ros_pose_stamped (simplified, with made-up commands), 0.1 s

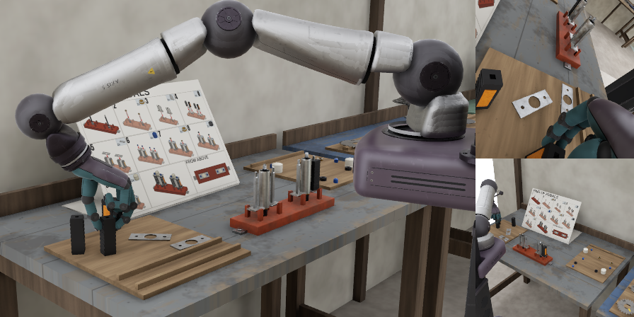R 579 219 871, 0 0 -100, -61 -79 0, 18, tips 15 28 125, 24 60 126, 7 62 125, -10 40 65, -21 39 59. Base. Camera -82 1117 1261, 40 -89 -24, -91 -41 1
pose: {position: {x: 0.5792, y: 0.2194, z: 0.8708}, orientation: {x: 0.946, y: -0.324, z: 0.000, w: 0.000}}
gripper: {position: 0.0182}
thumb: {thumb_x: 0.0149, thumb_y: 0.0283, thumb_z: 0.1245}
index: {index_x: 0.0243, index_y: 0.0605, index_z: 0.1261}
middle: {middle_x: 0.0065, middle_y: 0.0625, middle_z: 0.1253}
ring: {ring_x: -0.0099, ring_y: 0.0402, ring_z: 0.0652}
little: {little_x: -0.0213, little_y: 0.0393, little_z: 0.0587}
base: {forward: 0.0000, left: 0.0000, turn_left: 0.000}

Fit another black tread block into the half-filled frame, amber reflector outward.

pose: {position: {x: 0.5792, y: 0.2194, z: 0.8707}, orientation: {x: 0.946, y: -0.324, z: 0.000, w: 0.000}}
gripper: {position: 0.0025}
thumb: {thumb_x: 0.0168, thumb_y: 0.0458, thumb_z: 0.1196}
index: {index_x: 0.0226, index_y: 0.0521, index_z: 0.1235}
middle: {middle_x: 0.0064, middle_y: 0.0573, middle_z: 0.1232}
ring: {ring_x: -0.0099, ring_y: 0.0402, ring_z: 0.0627}
little: {little_x: -0.0206, little_y: 0.0393, little_z: 0.0562}
base: {forward: 0.0000, left: -0.0001, turn_left: 0.000}
